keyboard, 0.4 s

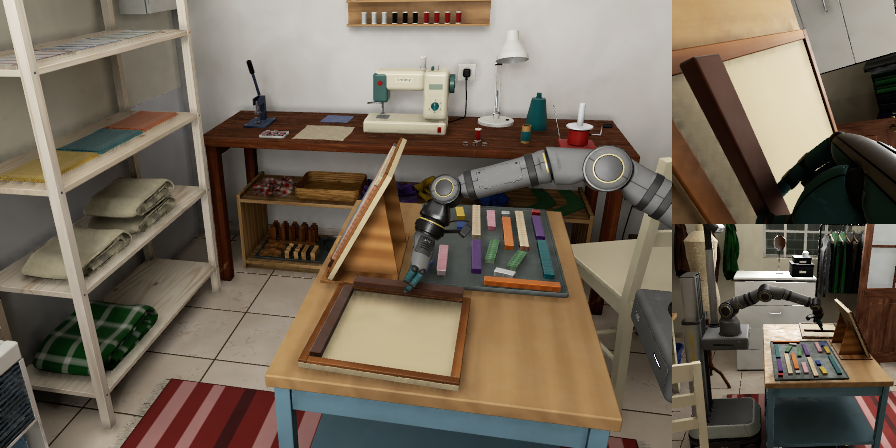R 141 648 1140, -35 91 24, -28 14 -95, 9, tips 13 25 104, 13 55 105, 6 37 53. Base. Camera 702, -1 40 92, 100 3 0

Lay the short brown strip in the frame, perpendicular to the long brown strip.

> f1 x9
